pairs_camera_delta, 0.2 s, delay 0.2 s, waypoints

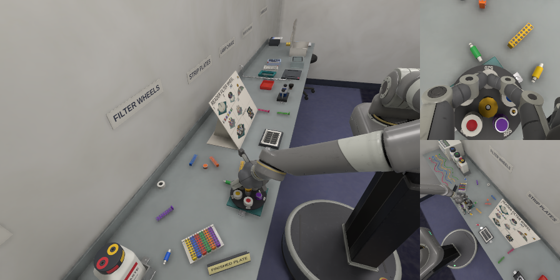R 137 168 856, -16 35 92, 88 -38 29, 0, tips 0 -16 174, 30 121 160, 0 3 174, -30 121 160. Camera 744, -9 -78 -62

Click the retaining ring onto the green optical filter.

position x=+0 y=+5 z=+4 rotation rx=+0.0 ry=+0.3 rz=+0.4 grip=+5 thumb thumb_x=+0 thumb_y=+0 thumb_z=+3 index index_x=+0 index_y=+3 index_z=-3 middle middle_x=+0 middle_y=+10 middle_z=+5 ring ring_x=+0 ring_y=+4 ring_z=-3
